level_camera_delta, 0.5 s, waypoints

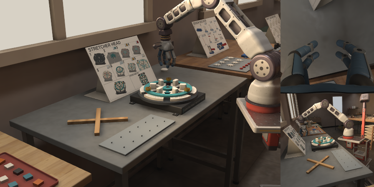R 154 496 1899, 6 100 3, -51 0 86, 49, tips 18 -32 147, 18 32 147, -18 32 146, -18 -32 146. Base. Camera 584, -1 34 94, 100 2 0

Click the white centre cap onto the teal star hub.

R499542648496497508500t500500500i500500500m500500500r500500500 B500500500
